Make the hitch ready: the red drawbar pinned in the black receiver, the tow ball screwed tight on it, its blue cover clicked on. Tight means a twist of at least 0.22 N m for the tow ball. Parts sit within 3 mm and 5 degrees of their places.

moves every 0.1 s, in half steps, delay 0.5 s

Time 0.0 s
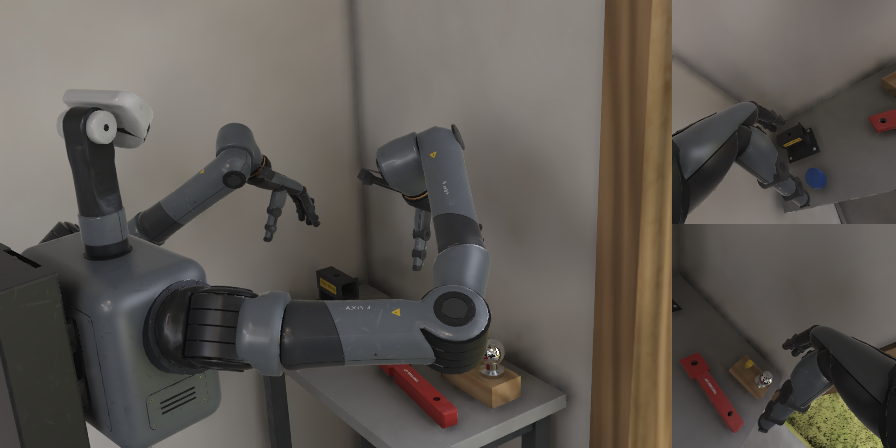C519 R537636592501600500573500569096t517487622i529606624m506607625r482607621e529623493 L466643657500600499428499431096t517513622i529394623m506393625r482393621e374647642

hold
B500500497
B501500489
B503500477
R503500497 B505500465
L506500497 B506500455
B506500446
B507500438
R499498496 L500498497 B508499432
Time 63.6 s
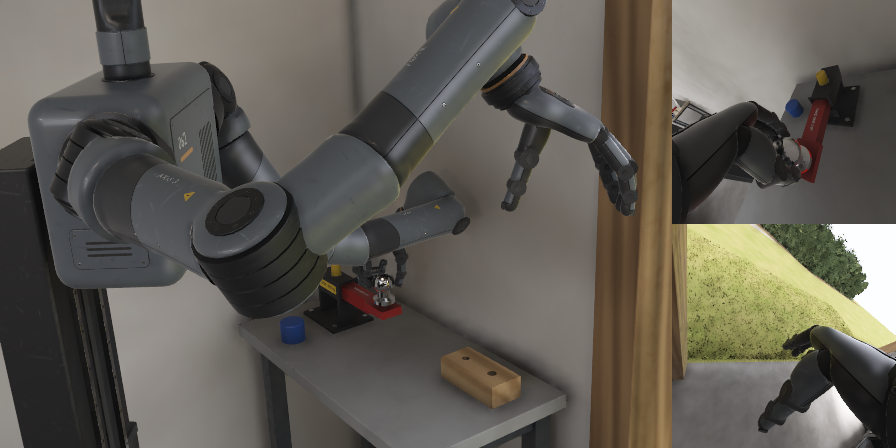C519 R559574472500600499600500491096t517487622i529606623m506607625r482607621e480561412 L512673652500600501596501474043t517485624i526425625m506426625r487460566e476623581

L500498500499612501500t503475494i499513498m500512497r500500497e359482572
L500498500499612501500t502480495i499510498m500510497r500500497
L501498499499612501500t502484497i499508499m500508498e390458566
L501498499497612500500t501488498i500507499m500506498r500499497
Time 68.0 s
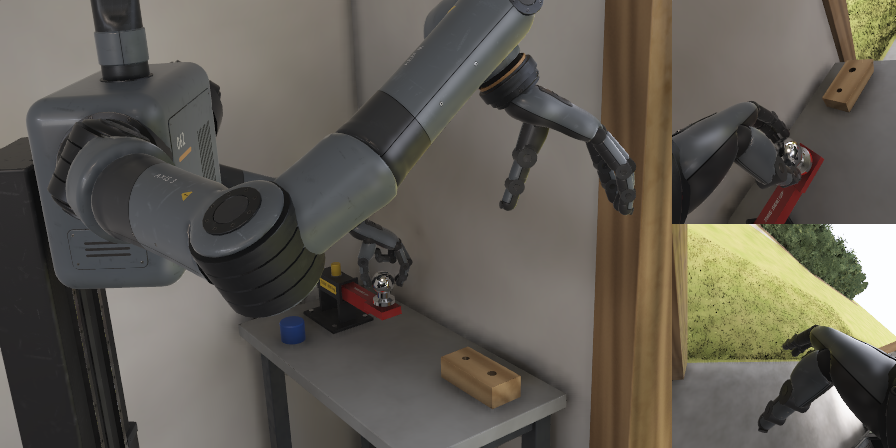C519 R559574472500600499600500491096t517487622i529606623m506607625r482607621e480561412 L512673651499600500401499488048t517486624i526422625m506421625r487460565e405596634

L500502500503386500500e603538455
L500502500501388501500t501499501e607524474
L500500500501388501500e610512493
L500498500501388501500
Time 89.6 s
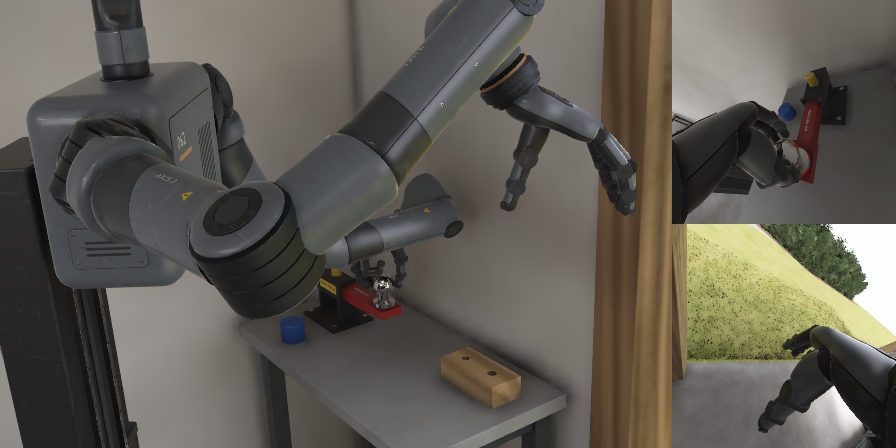C519 R559574472500600499600500491096t517487622i529606623m506607625r482607621e480561412 L512674653501600501598499480047t517486624i526422624m506422624r487460566e467626588

hold
L501500499500506500500i500504500m500504500
L500500500500518500500m500505500
L499500501500550500500i500504500
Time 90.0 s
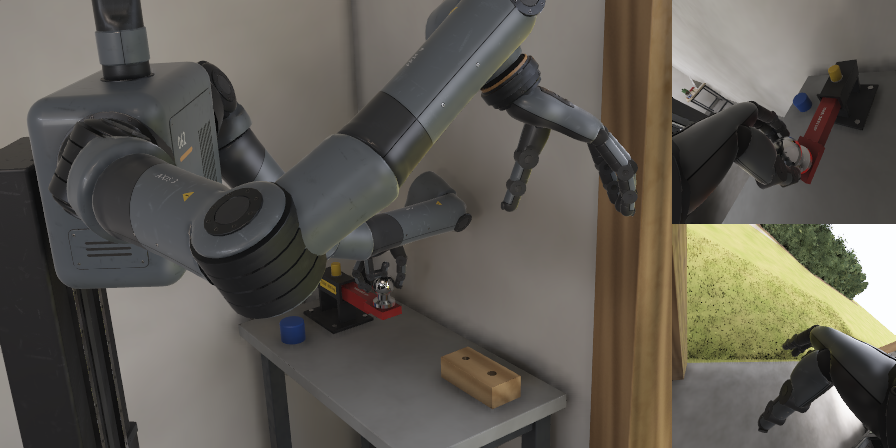C519 R559574472500600499600500491096t517487622i529606623m506607625r482607621e480561412 L512674652500600501600500499047t517485624i526422624m506422624r487460566e479621585

L500498500500584500500t500488499i500504500m500504499r500500499
L500498500501604501500t502473494i499510498m500510497r500500497e404542473
L501498501501610501500t503461488i499518496m500517494e381540493
L501498501500612500500t503465489i499517496m500515494r500500497e371532508
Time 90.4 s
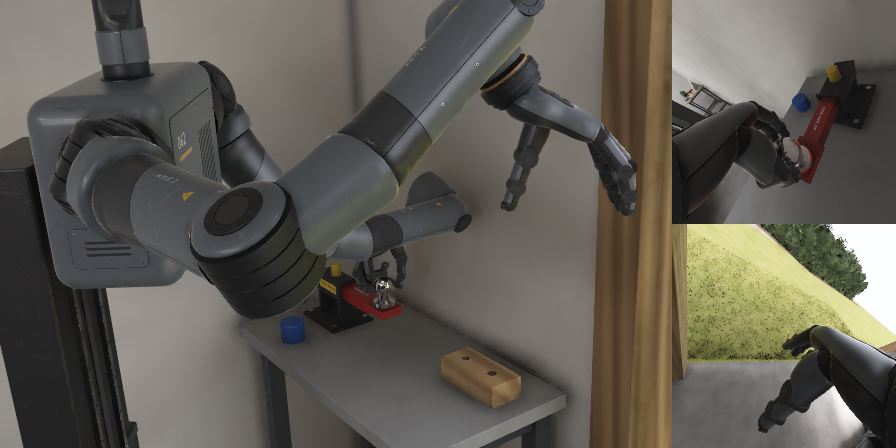C519 R559574472500600499600500491096t517487622i529606623m506607625r482607621e480561412 L512674652500600501600500495045t517485624i526424624m506424624r487460566e478621585

L501496504500612500500t502471492i499514497m500514496r500500497e356518541
L500496503500612500500t502477494i499511498m500510497e349500571
L501498501500612500500t502481496i499508499m500508498r500500497e361484571
L501498501499612501500t502486497i500505499m500505498
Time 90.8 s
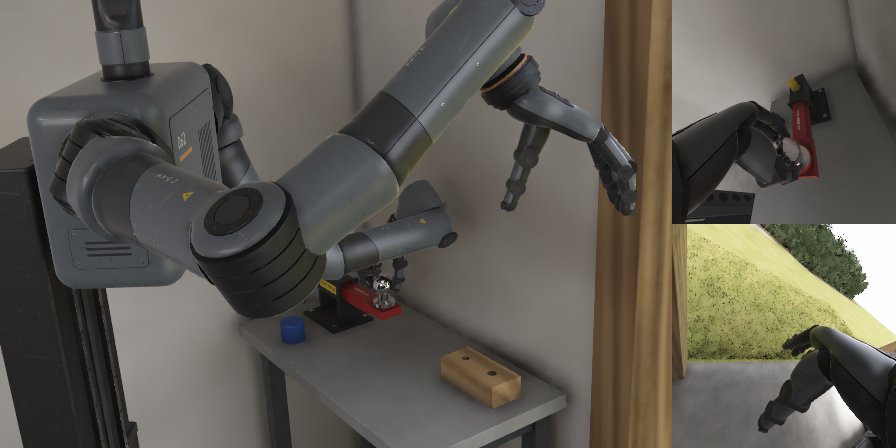C519 R559574472500600499600500491096t517487622i529606623m506607625r482607621e480561412 L512674652500600501584501445039t517482624i526426624m506427624r487460565e465628580

L503498500497612500500t501490498i500504499m500504499r500499497e395460567
L503498500499612499500t500492499i500503499m500503499
L503496500499610499500t500491499i500505499m500505499r500499498
L503496500499608499500t501484497i499508499m500508498r500499499e439406625
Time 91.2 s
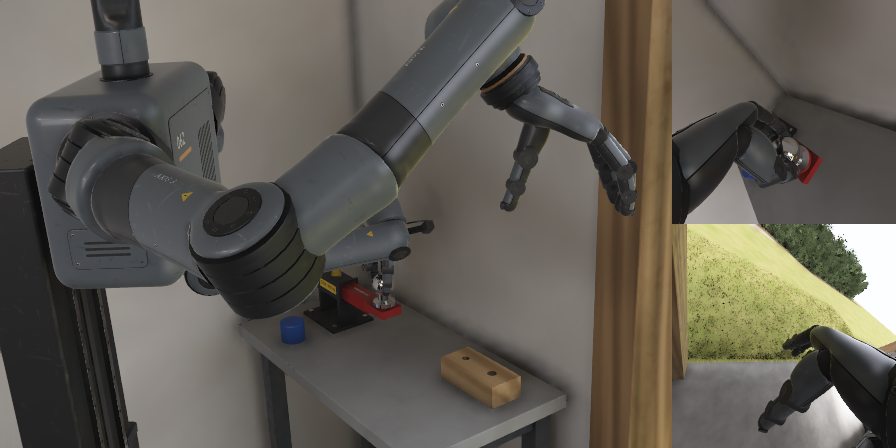C519 R559574472500600500600500491096t517487622i529606623m506607625r482607621e480561412 L512675652499600501505501400038t517481624i526426625m506427624r487460561e435632588

L504496499497606500500t502480496i499510498m500510497r500499499
L504494499497596500500r500499499
L504494499497584500500t502479496i499511498m500511497e525380612
L503496497499578501500e540410579
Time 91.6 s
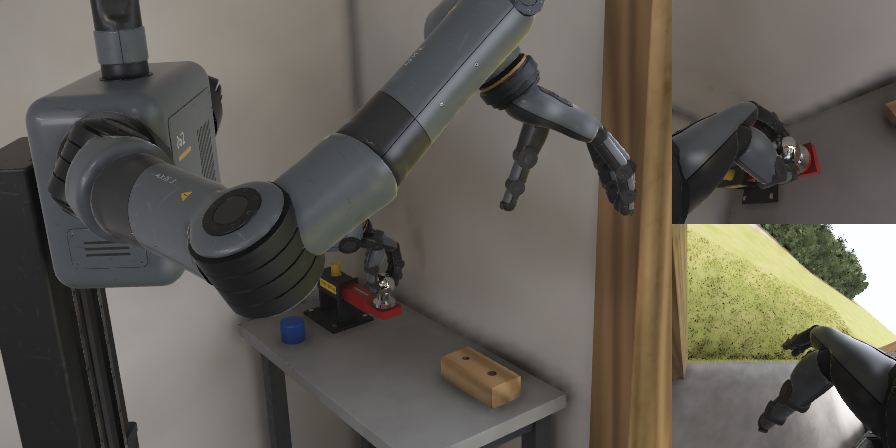C519 R559574472500600500600500491096t517487622i529606623m506607625r482607621e480561412 L512675651499600502430500429040t517482623i526425624m506426624r487459558e412624603

L501496499499578501500e550444552
L501496499499580501500t502480496i499509499m500509498
L501496499499586501500t502482497i499508499m500508498
L501496499499598501500t502482497i499507499m500507498
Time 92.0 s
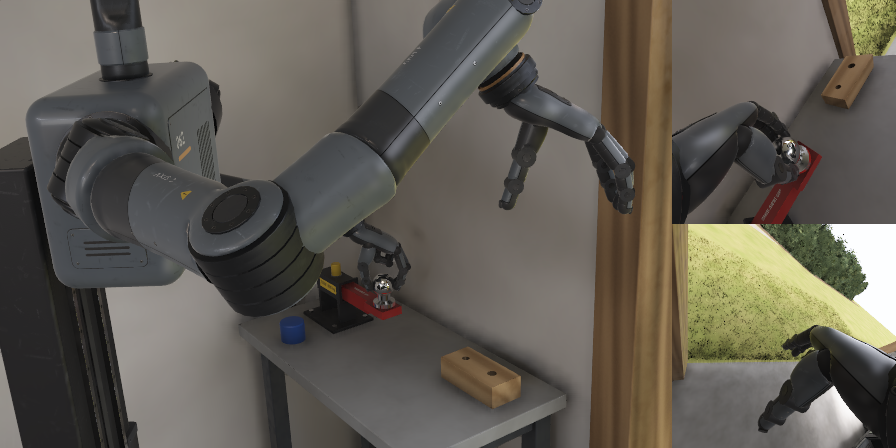C519 R559574473500600499600500491096t517487622i529606623m506607625r482607621e480561412 L512675651499600502401499488038t516482623i526427624m506426624r486458557e405601630

L500496497499608501500t502484497
L500496497499614501500t501485498i500506499m500506499
L501496499499612504500t501486498
L501496499499610504500m500505499
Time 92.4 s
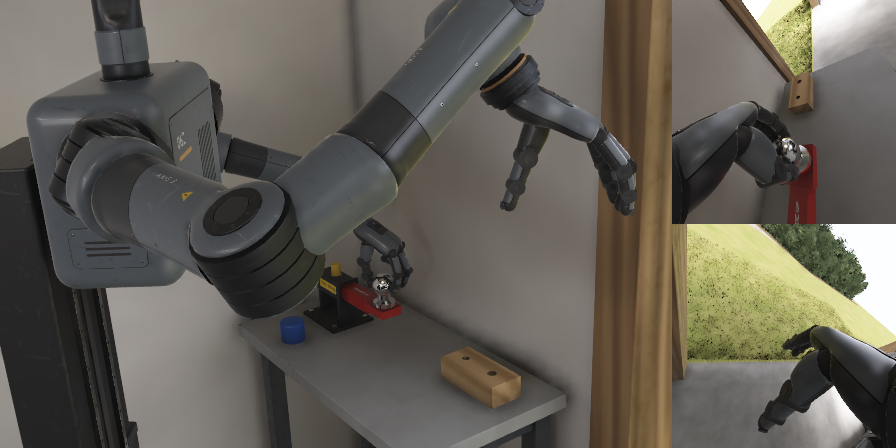C519 R559574472500600499600500491096t517487622i529606623m506607625r482607621e480561412 L511675651499600502415498553038t516482624i526427624m506427624r486457556e415588643

L500496500500592503500t500486498i500505499e579496496
L500496500501552501500t500487498
Lm500504499
hold
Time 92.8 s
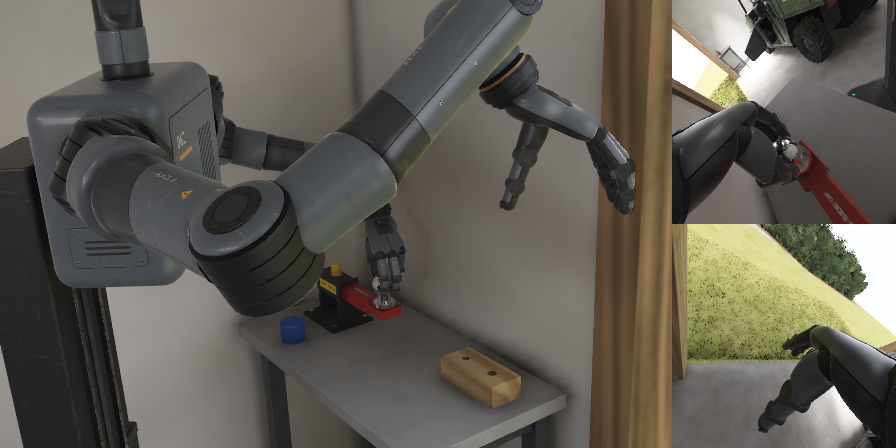C519 R559574473500600499600500491096t517487622i529606623m506607625r482607621e480561412 L511675651501600501479499598039t517483624i526427625m506427624r486457556e432591645

hold
hold
hold
L500494497
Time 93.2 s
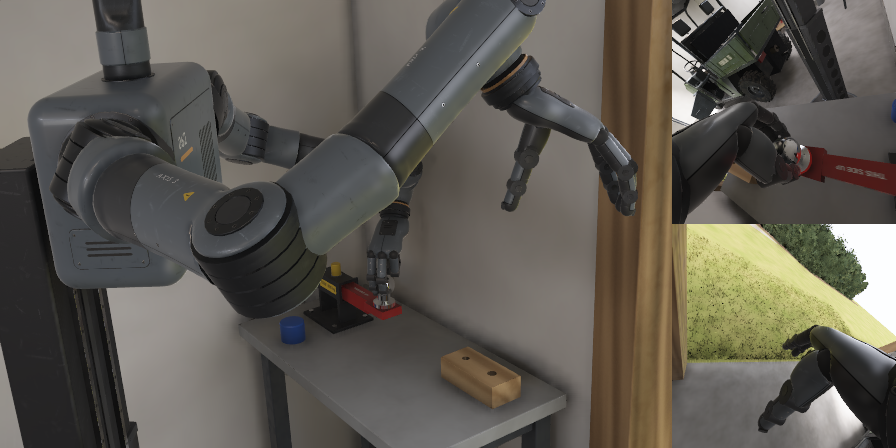C519 R559574472500600499600500491096t517487622i529606623m506607625r482607621e480561412 L511675651500600501531499595039t518483624i526427625m506427625r486457556e448591644

hold
L500494497
hold
hold
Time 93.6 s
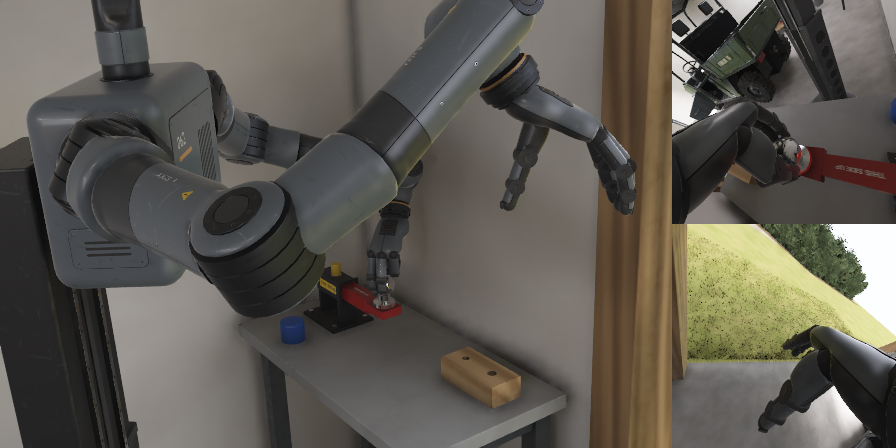C519 R559574472500600499600500491096t517487622i529606623m506607625r482607621e480561412 L511675651500600501531499595039t518483624i526426625m506427625r486457556e448591644

L500494497500494500500t499489498i500505499
L500494497500482500500t500496500i500502500m500502500
L500494497500448500500t500501500i500499500m500499500
L500494497501416499500t501501500
L499496499501396499500t501501500i500498500m500498500e412482509
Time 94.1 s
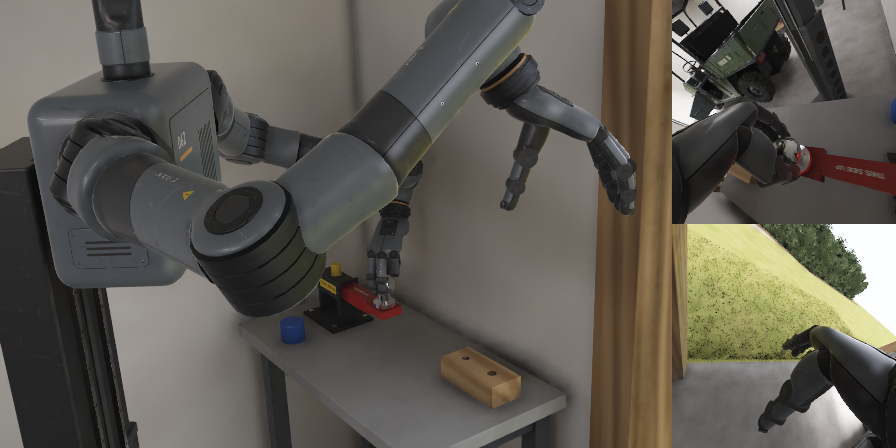C519 R559574473500600499600500491096t517487622i529606623m506607625r482607621e480561412 L511675651500600501531499595039t518483624i526426625m506427625r486457556e448591644

L497498497500390497500t501501500i500498500m500497500
L497500500500388497500t501501500i500497500m500497500
L499502501500390497500
L500502500500404497500e439460502
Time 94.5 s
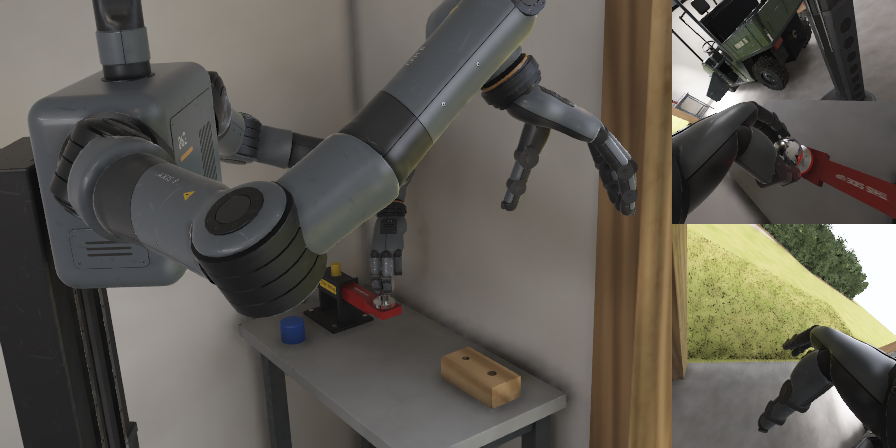C519 R559574472500600499600500491096t517487622i529606623m506607625r482607621e480561412 L512674651499600501504499600043t517485624i526425625m506426625r486457556e445591645

L501500499500420497500t500499500m500498500r500501504e453470499
L500502497500430497500t499498500r500502506e452512481
L500502497500432497500r500502507
L499500499500430497500e443588433
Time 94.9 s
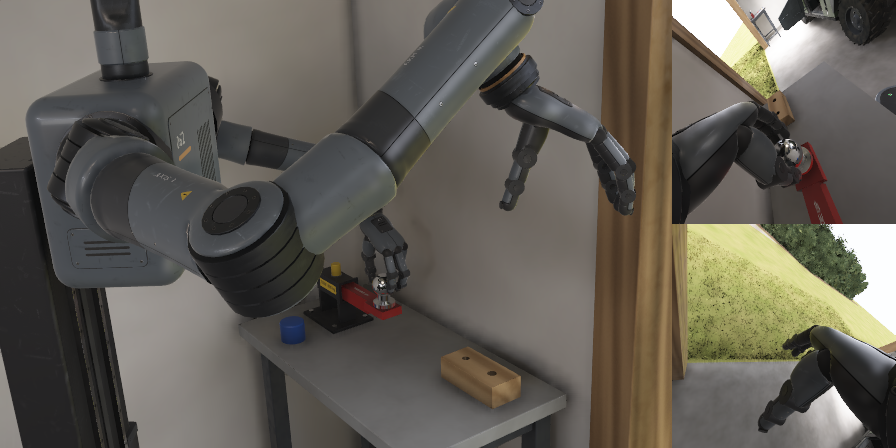C519 R559574472500600499600500491096t517487622i529606623m506607625r482607621e480561412 L512674651498600501430498572047t518487624i526423625m506423625r486457556e425587646

L499500499503430497500
L500502500504418499500t500498500r500500501
L501504499503402500500
L501504499501390499500
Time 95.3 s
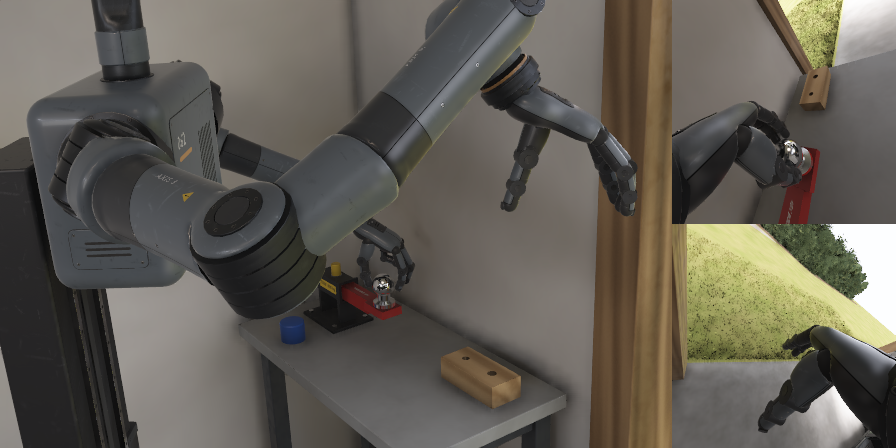C519 R559574472500600499600500491096t517487622i529606623m506607625r482607621e480561412 L512674651498600500402498520049t517487624i526422625m506421625r487459561e413583644

L500504500501386499500e560598379
L500504500503386500500
L500504500503388503500e593552434
L501502499501388501500e597532469
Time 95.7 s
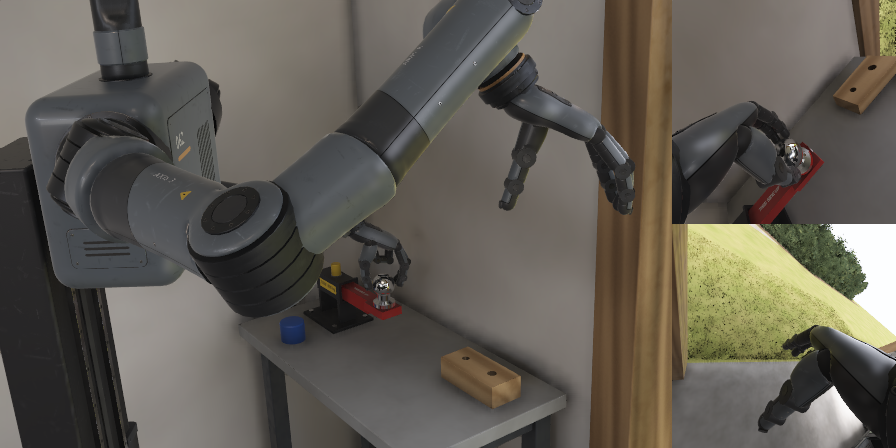C519 R558574472500600499600500491096t517487622i529606623m506607625r482607621e480561412 L512674651499600500407499464047t517486624i526422625m506421625r487460564e404604627

L500502500501388501500e600518492
L499502501501388501500e610512488
L500500500501388501500r500500501
L500500497501388501500
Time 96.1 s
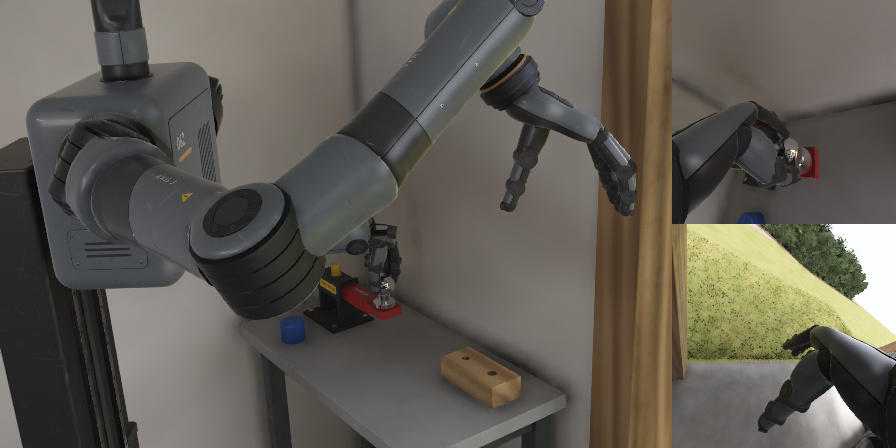C519 R559574472500600499600500491096t517487622i529606623m506607625r482607621e480561412 L512674652500600500464500407047t516485624i526422625m506421625r487460564e415626601

L497498497501388501500
L497498500500392503500e637470461
L499500499500400503500e645454449
L500504489497420503500t501498499e617450464
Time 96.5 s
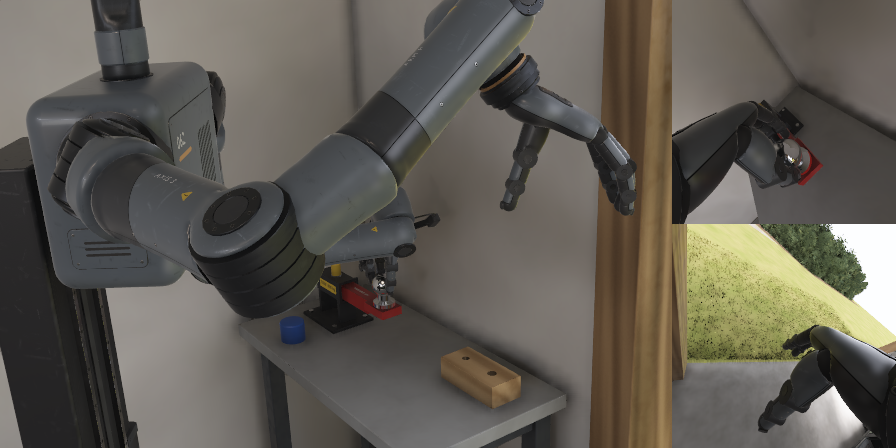C519 R559574472500600499600500491096t517487622i529606623m506607625r482607621e480561412 L512674652501600500545500411048t516486624i526422625m506421625r487460565e436631597

L500504489500458503500e561470484
L500502494500488503500
hold
L497498500
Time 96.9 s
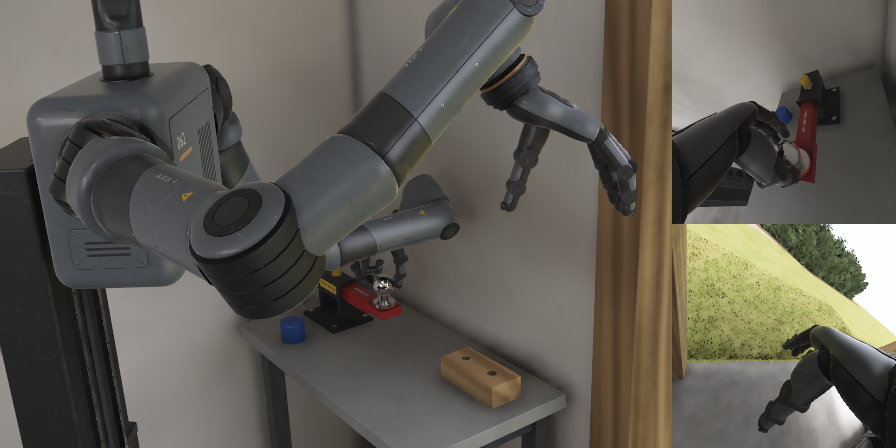C519 R559574472500600499600500491096t517487622i529606623m506607625r482607621e480561412 L512674653501600501596499472048t516486624i526422625m506421625r487460565e463628590

L499498499500504500500t500500501i500504500m500505500r500500501
L500500500500508500500i500505500m500506500
L500500500501522501500i500505500m500506500r500500501
L500500500501548501500i500505500m500506500
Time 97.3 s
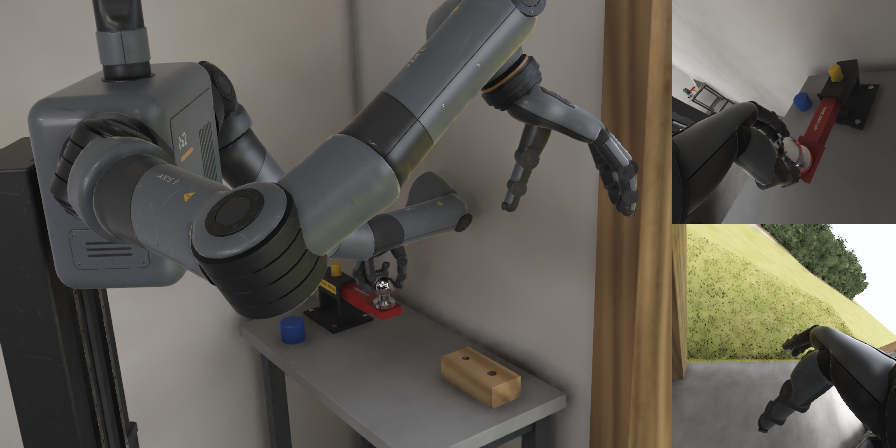C519 R559574472500600499600500491096t517487622i529606623m506607625r482607621e480561412 L512674652499600501600501499047t517485623i526422625m506421625r487460565e479621585

L500500500500574500500t500494499i500502500m500503499
L501500501500594500500t501476495i499511498m500510496r500500498
L503498500500606500500t503461488i499518495m500517493r500500497e388538491
L503498500499610501500t504456484i498522493m500521491e371534508
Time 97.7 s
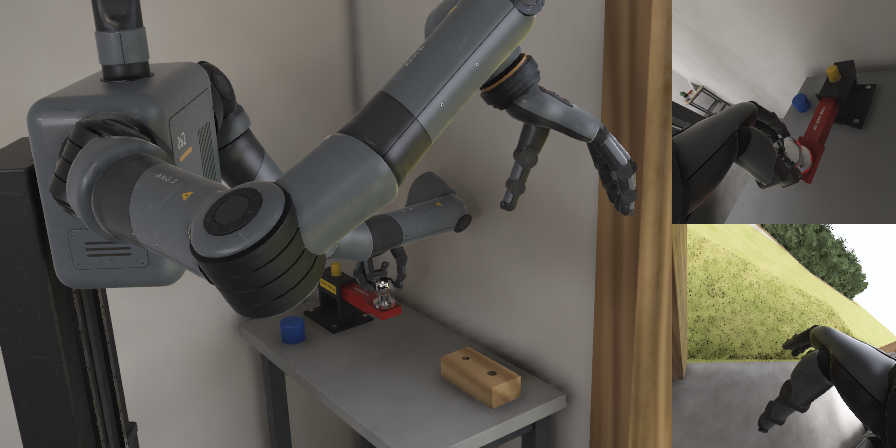C519 R559574472500600499600500491096t517487622i529606623m506607625r482607621e480561412 L512674652499600501600501495044t517486624i526425625m506426625r487460566e478621585

L503496503499612501500r500500497e358522539
L503494503500610500500t505457483i498525492m500524490r500500497e342502583
L503494500500610500500t506456483e344476607
L501496499497612500500r500500497
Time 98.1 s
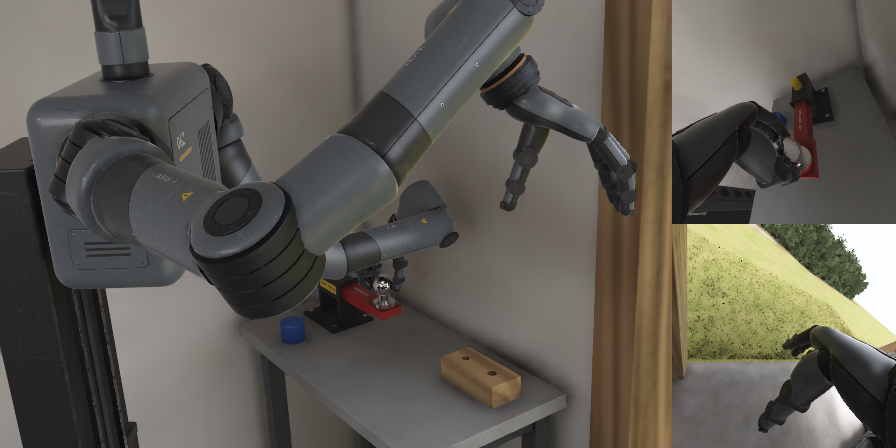C519 R559574472500600499600500491096t517487622i529606623m506607625r482607621e480561412 L512674652499600501586501448040t517484624i526427625m506428625r487460566e466628580

L501496499497612500500
L503496497500612500500
L503496497500610500500t507457483r500499498
L503494497497610500500
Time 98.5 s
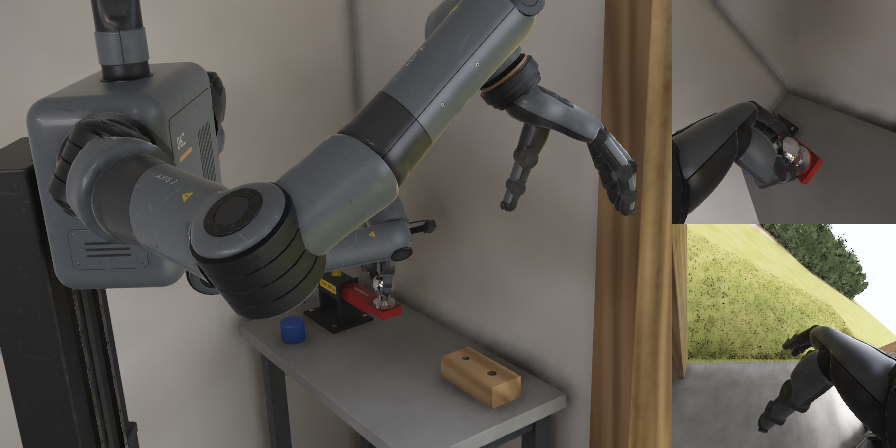C519 R559574472500600500600500491096t517487622i529606623m506607625r482607621e480561412 L512675652499600502510502400037t515481623i526427625m506428625r487460562e436632589

L503494497497606500500
R500500497 L504494496497592500500r500499499
L504494496497578500500
L504494496499572501500e548378594
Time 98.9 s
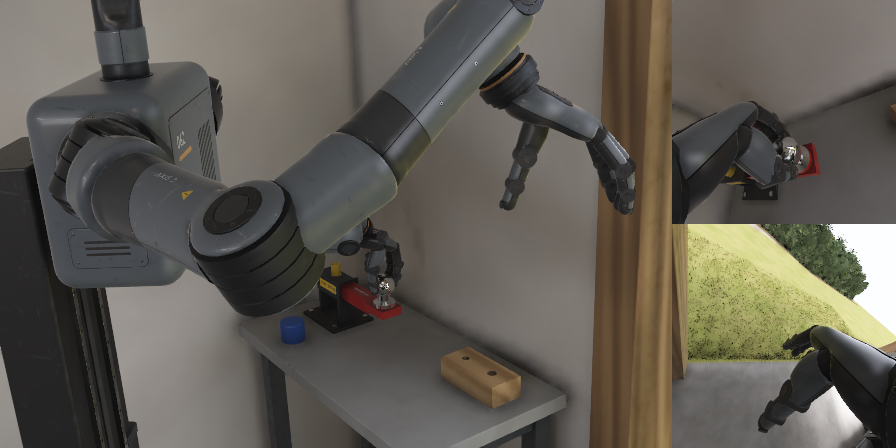C519 R559574473500600499600500491096t517487622i529606623m506607625r482607621e480561412 L512675651498600502432500426037t515481623i526427625m506428625r487460559e412623606

L503494497499570501500e554412565
L503494497499566501500t508456483m500523491r500499499
R500500497 L500494497499568501500
L500494497499578501500
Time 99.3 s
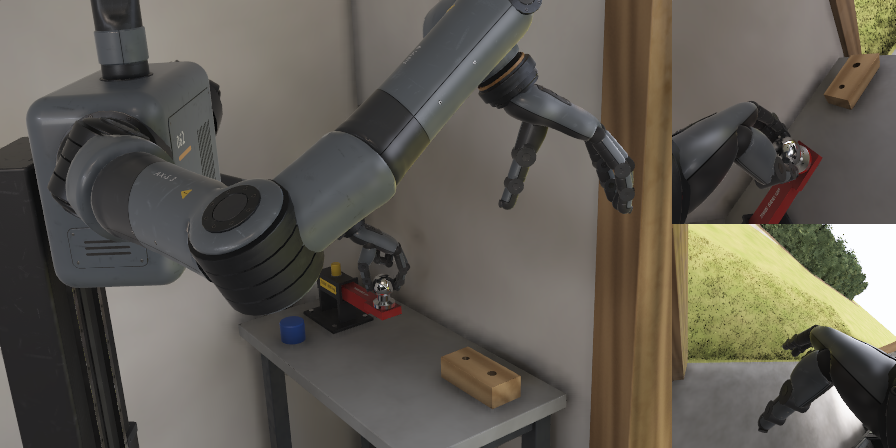C519 R558574473500600499600500491096t517487622i529606623m506607625r482607621e480561412 L512675651499600501400499491037t515482623i526428624m506428624r487458557e405600631

L499494496497584500500
L501494496497570500500
L501494496499550501500
L500494497500538500500
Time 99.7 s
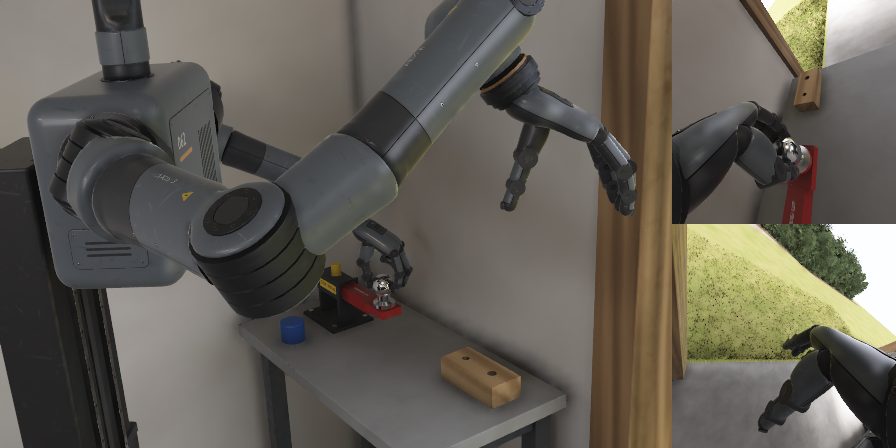C519 R559574472500600499600500491096t517487622i529606623m506607625r482607621e480561412 L512675651498600502409498542037t517482624i526428624m506429624r486457557e415582645

L500494497500536500500
L500494497499536501500
L500494497500538503500
L499494499501538501500
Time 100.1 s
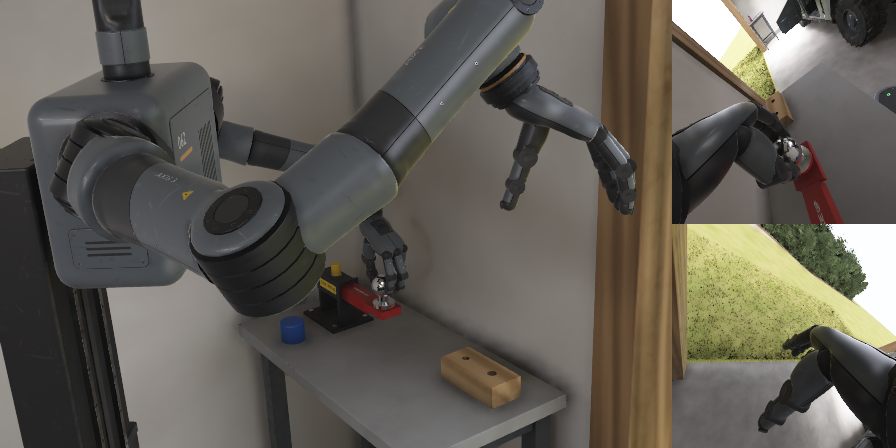C519 R559574473500600499600500491096t517487622i529606623m506607625r482607621e480561412 L512675651499600501440499580037t518483624i526428624m506430624r486457556e426587646

L499494499500538500500
L499494499500536500500
L500494500499536501500
L500494500499536501500
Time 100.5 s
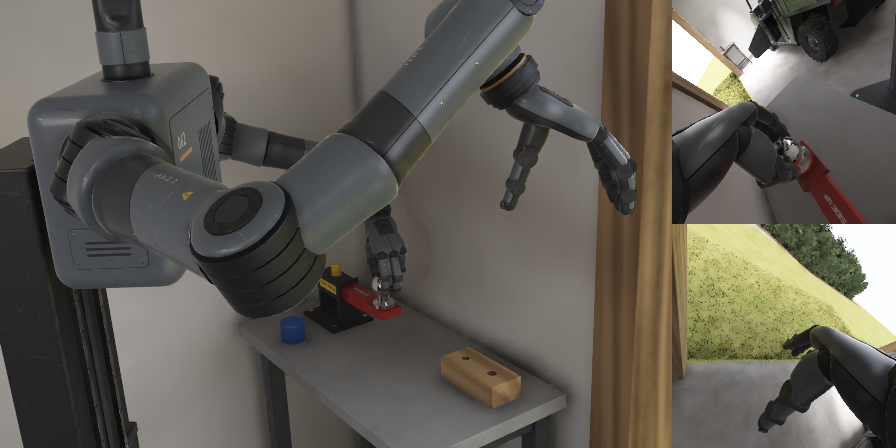C519 R559574472500600499600500491096t517487622i529606623m506607625r482607621e480561412 L512675651499600501468499595037t518483624i526428624m506430625r486457556e433589646

L500494500501538501500
L499494499501538501500
L497494500500534500500t502455482m500521491
L499494501500522500500
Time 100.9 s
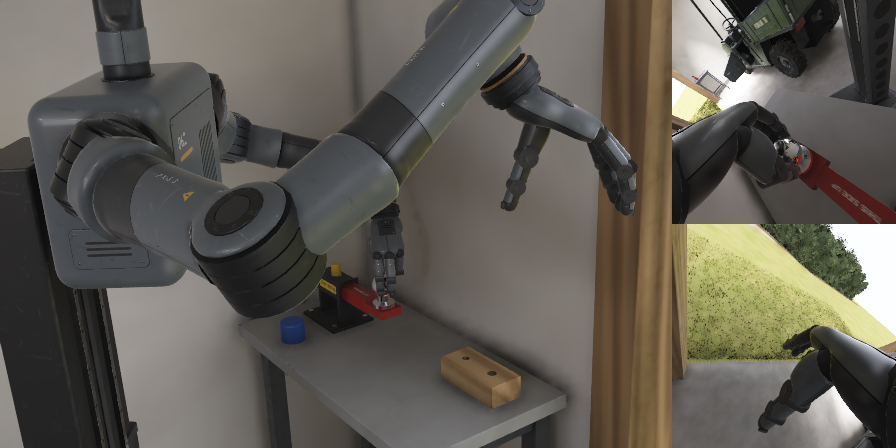C519 R559574472500600499600500491096t517487622i529606623m506607625r482607621e480561412 L511675651499600501495499600037t519483624i526428624m506430625r486457556e440590645

Lt500456482
hold
hold
L499498499500500500500t499456483
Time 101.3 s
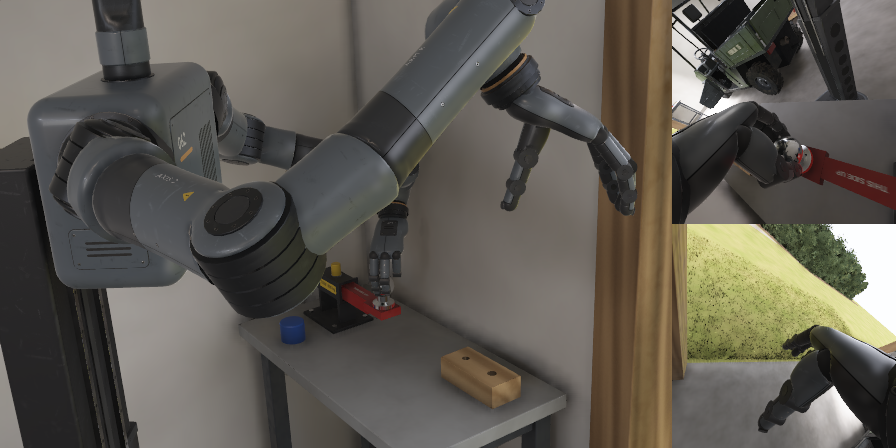C519 R559574472500600499600500491096t517487622i529606623m506607625r482607621e480561412 L511675651499600501523499597037t521482624i526427625m506430625r486457556e446591644

hold
hold
hold
L500496500t499472492i499515496m500513495
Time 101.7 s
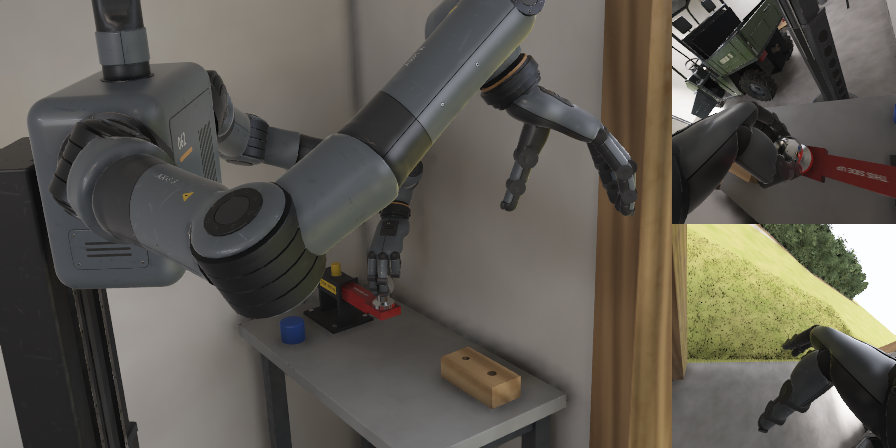C519 R559574472500600499600500491096t517487622i529606623m506607625r482607621e480561412 L511675651499600501528499596037t521482624i526427625m506430625r486457556e448592644

L499494501500500500500t500495500i500503500m500503500
L499494501500494500500t500501500i500499500m500499500
L500494500500488500500t500501500i500499500m500499500
L500496500500476500500t500501499i500499499m500499499
L500498500500462500500t500502499i500498499m500499499
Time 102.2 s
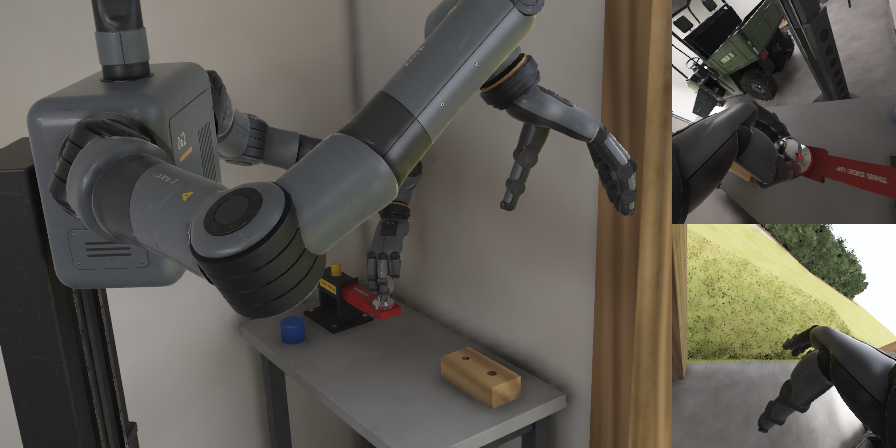C519 R559574472500600499600500491096t517487622i529606623m506607625r482607621e480561412 L511675651499600501528499596037t520482624i526427625m506429625r486457556e448592644

L499500499501432499500t499506500i501494500m500494500r500501503
L499500499501404499500t498503500i501493500m500494499r500502506
L497500500500390497500t498500500i500497500m500496500r500503506e401482504
L499500499500390497500t498497500i500502500m500499500r500502506
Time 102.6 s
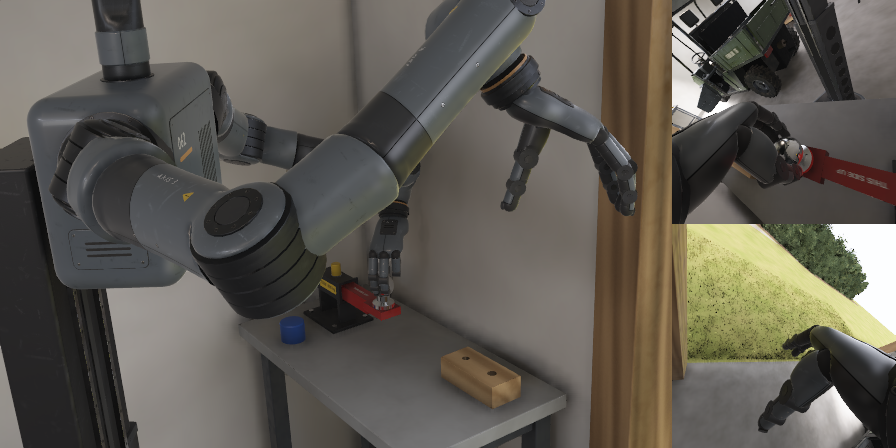C519 R559574472500600499600500491096t517487622i529606623m506607625r482607621e480561412 L512675651499600501521500598042t520485624i526424625m506427625r486457556e447592644

L500498500500400497500t499497500i500504500m500501500r500501505
L501500499500410497500m500501500
L503500500501418499500e450474496
L501502499500424497500e447508479
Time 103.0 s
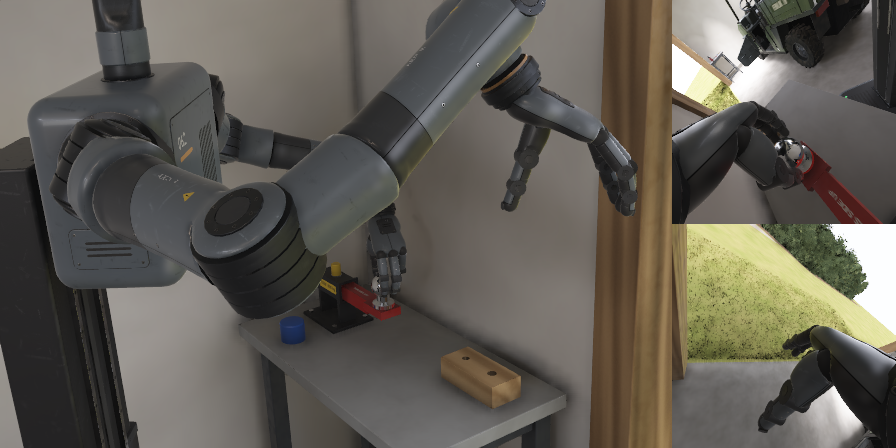C519 R559574472500600499600500491096t517487622i529606623m506607625r482607621e480561412 L512675651498600501465498594052t519489623i527418624m506421624r487459560e435590645

L501500496501426496500t499498500e442550457
L501500496501428496500
L500498497501426496500
L501500499501434499500t501497500
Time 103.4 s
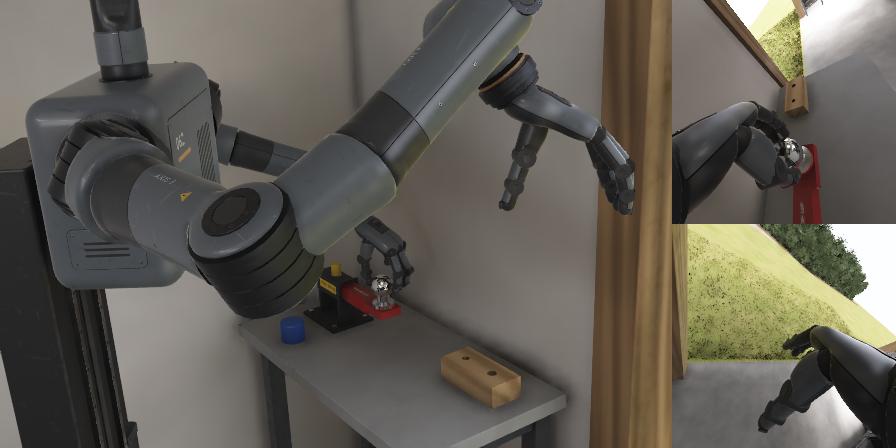C519 R559574472500600499600500491096t517487622i529606623m506607625r482607621e480561412 L512675651498600501412498547048t517486623i526422624m506422624r487460566e418585645

L503500497501462499500
Lt501497500
hold
hold
